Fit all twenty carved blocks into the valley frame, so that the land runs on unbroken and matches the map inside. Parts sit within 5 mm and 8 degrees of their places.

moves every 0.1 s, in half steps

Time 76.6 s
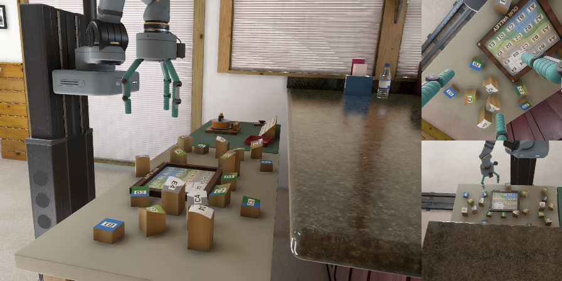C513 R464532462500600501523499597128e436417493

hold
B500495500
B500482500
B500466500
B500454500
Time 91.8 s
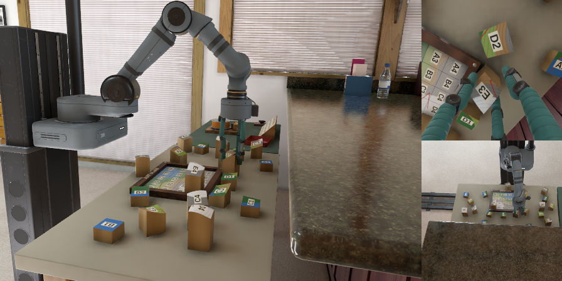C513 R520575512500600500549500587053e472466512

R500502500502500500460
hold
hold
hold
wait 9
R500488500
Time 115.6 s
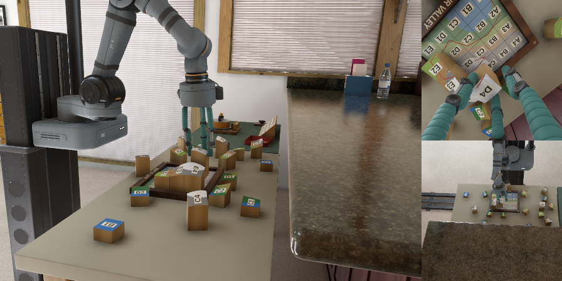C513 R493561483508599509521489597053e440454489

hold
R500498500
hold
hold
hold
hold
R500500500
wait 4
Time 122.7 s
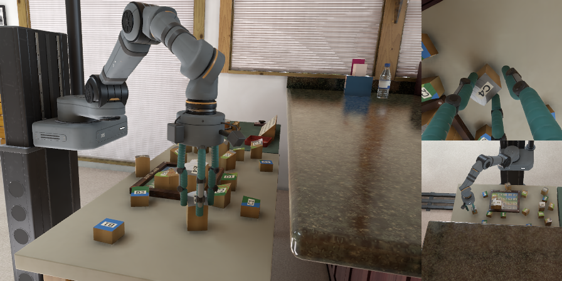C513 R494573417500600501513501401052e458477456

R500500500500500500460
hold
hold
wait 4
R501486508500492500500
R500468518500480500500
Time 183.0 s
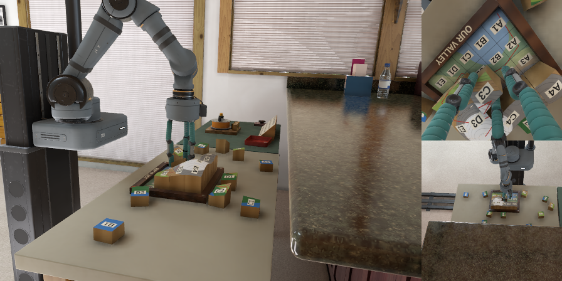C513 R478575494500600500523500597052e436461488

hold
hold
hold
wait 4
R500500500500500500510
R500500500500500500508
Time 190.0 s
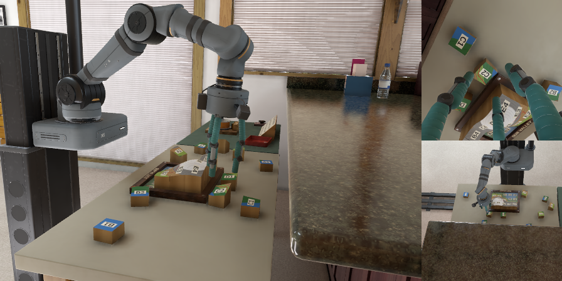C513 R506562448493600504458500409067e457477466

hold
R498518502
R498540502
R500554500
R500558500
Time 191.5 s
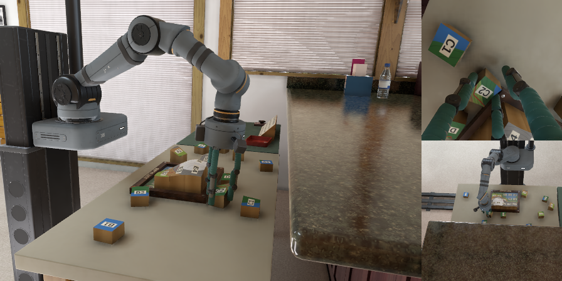C513 R505582448493600504458500409053e460483464

hold
hold
hold
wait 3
R500486500
R500468500
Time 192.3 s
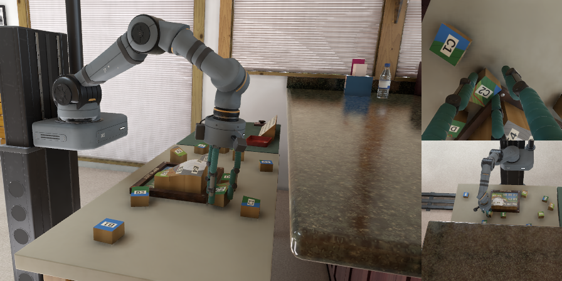C513 R505580448493600504458500409052e460483464

R500436502500498500500
R500412504502494500500
R493400507502476500500
R489408515502456500500
R482432524504434498500
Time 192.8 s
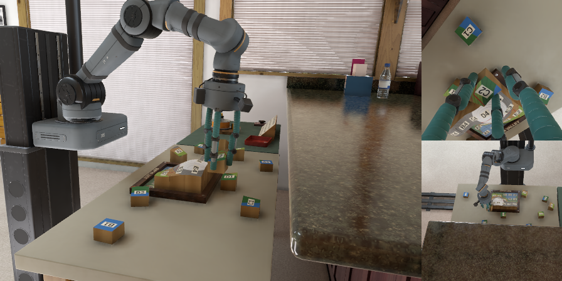C513 R504557450494600503480502402052e455473467

R477462532506416497500e469474515
R475484534506408497500e467482513
R475496534506404497500
R475500536506404497500
R475500536507404495500
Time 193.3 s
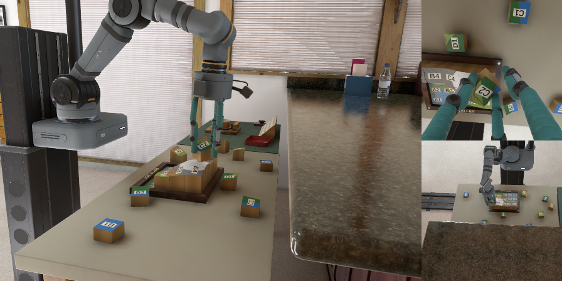C513 R497554460495600504563506423052e446467472

R473500536507404495500
R473500534505404494500
R475500534505404494500
R475500536505404494500
R475500536504404496500
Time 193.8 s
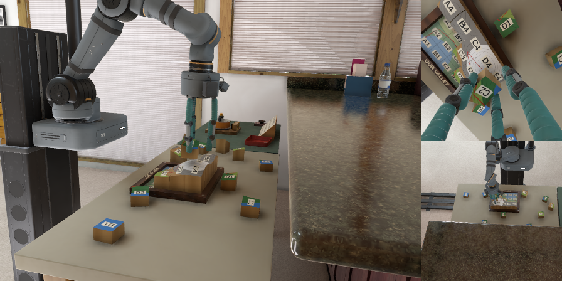C513 R490554469497600505600503502052e438462476

R475498536504404496500
R475498534505404494500e469494509
R473500534503404494500
R473500536503404494500
R475500536503404494500
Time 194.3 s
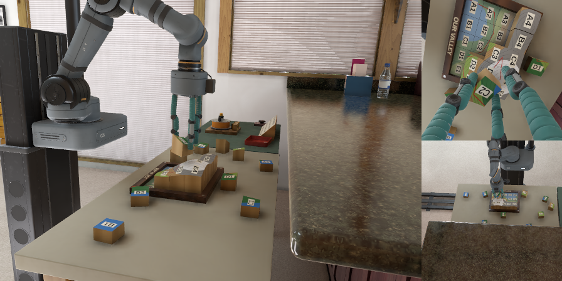C513 R483554479498600505560497580052e430459479

R475500536503404494500
R473500536503404494500
R475498534503404494500
R475498534501404494500
R475500534501404494500
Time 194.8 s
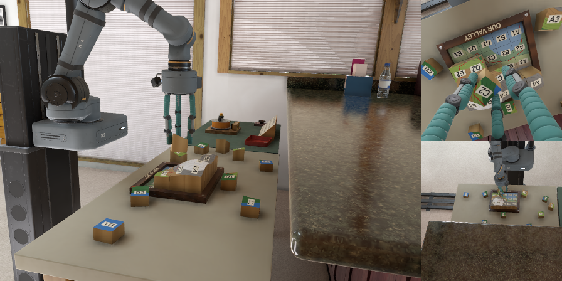C513 R475554488500600506474494596052e422456483

R475500536501402494500
R475500536501402494500
R475502534501406494500
R477514532501414494500
R479532528501424494500
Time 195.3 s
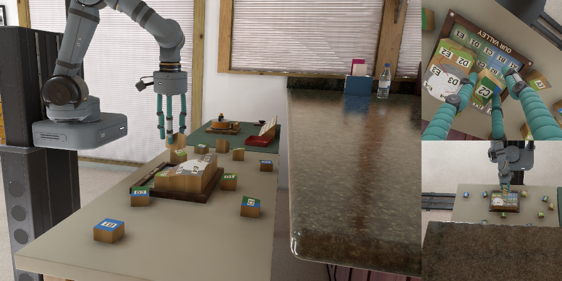C513 R469556497501600507410498543052e417454485

R486562519500446496500
R491580511500468498500
R496568504500486500500
R498544500
R500520500
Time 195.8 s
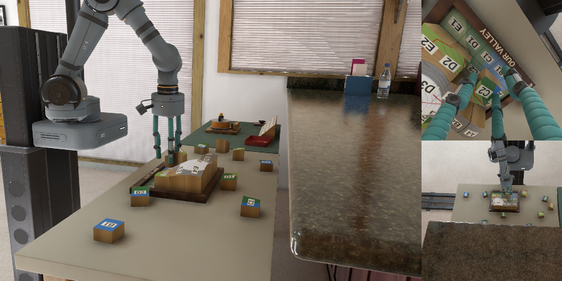C513 R467572499500600507403499522052e424457487

hold
hold
hold
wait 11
R506504499498498500500
R514508497
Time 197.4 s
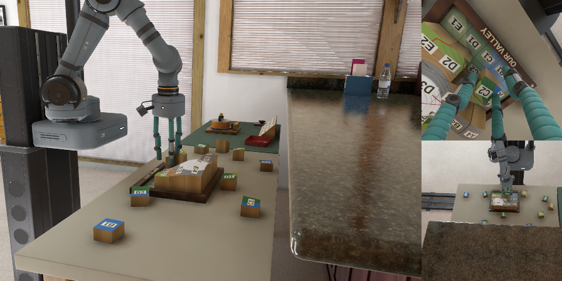C513 R468572499501600506402499522052e425457487

R514508497
R510510497
R506514497500500498500
R504520498
R502524500
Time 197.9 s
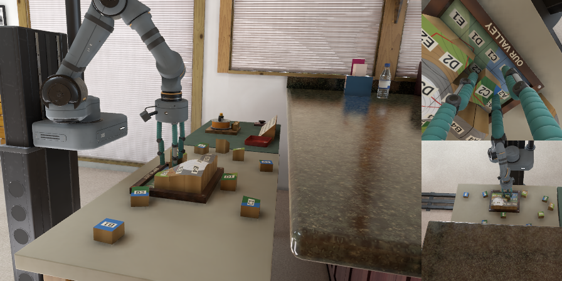C513 R470577498501600506402500521052e429459488

R502522500
R500516498
R500510498
R500504500
hold
hold
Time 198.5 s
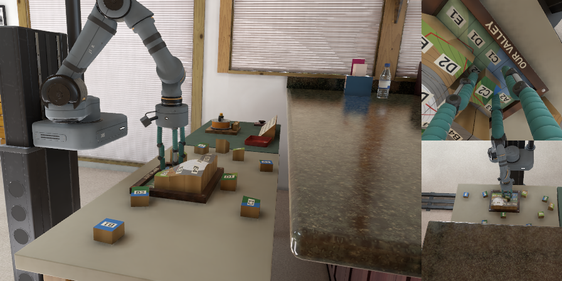C513 R470580498501600506402500522052e432461488

hold
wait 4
R500500500500500500510
R500500500500500500509
hold
hold
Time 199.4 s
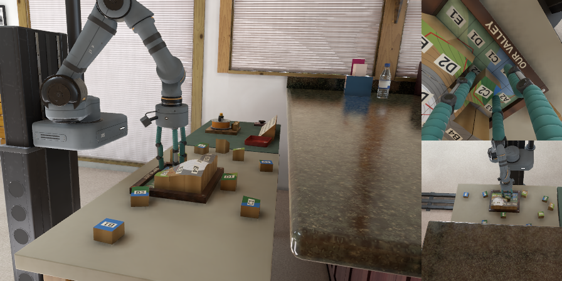C513 R470580498501600506402500522061e432461488

R500498500
R500488500
R500472500
R500444500
R502428502e452482494
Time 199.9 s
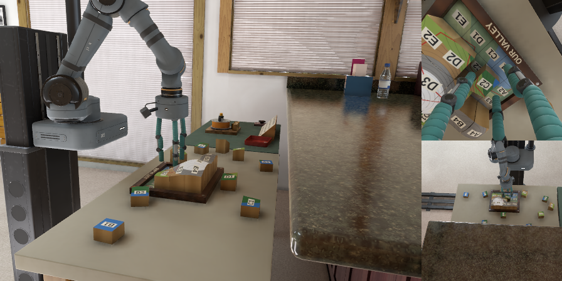C513 R470571498501600506402500522061e428458487

R503430514498500500500
R505446531496500502500
R513470555494500503500
R516494572494500503500
R512516569494500503500
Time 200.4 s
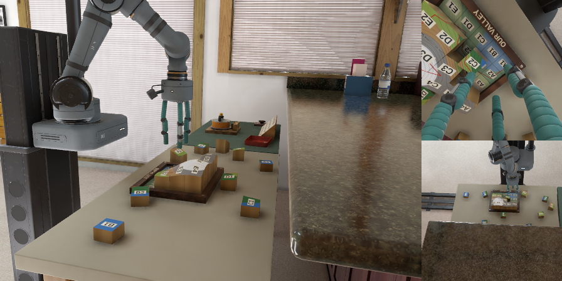C513 R473563512499600501402499522061e427457494

R507536551496500502500
R506558527498500500500
R501570510
R498556502
R498534498e512518505
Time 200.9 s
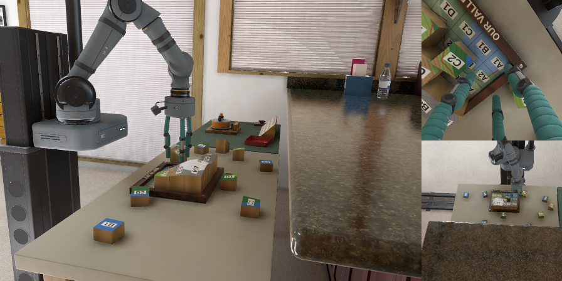C513 R473576516499600499402499522061e435461499

R499522492e502512498
R497516486
R496508482
R494502477
R491500469
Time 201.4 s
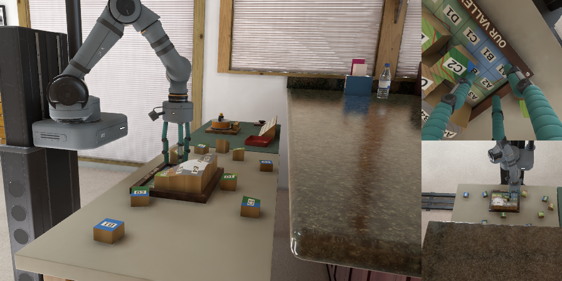C513 R472579511500600500402500522061e435462497

R491500465
R494500475
R497500488
hold
hold
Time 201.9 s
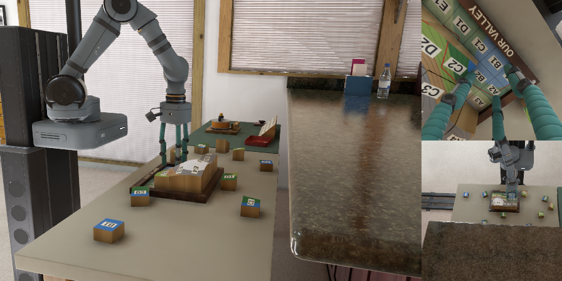C513 R471579507500600500402500522061e433462495

R502496502
R501492506
R501482506
R503468506500502500500
R510452519500512500500
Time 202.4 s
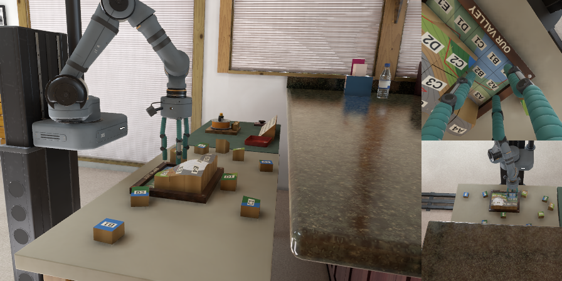C513 R472574508500600500403500524061e432460494

R521446538500524500505
R538462568500544500500
R552484593500562500500
R562498610500572502500
R566500616500576500500
